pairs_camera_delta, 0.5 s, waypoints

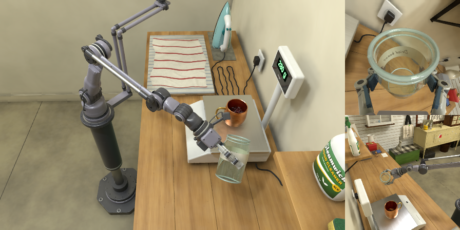R 210 151 855, 74 67 8, 0 13 -99, 86. Camera 952, 0 -66 -75

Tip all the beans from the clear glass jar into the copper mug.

position x=-11 y=+69 z=-10 rotation rx=+20.6 ry=+5.4 rz=-4.1 grip=-16
